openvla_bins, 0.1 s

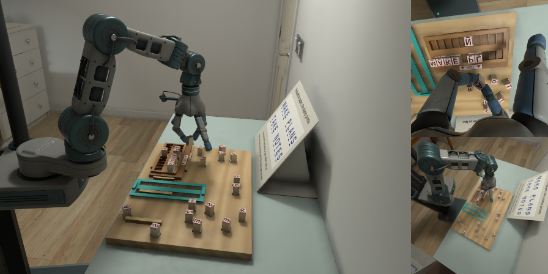R -54 0 1196, -3 90 43, 84 -21 49, 16, tips 0 -18 157, 120 0 141, 0 17 158, -120 0 142. Base. Camera 635, 3 -90 -43

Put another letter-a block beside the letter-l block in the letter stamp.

120 126 133 127 157 142 20 128 128 128 128 128 128 128 128 128 128 128 128 128 128 128
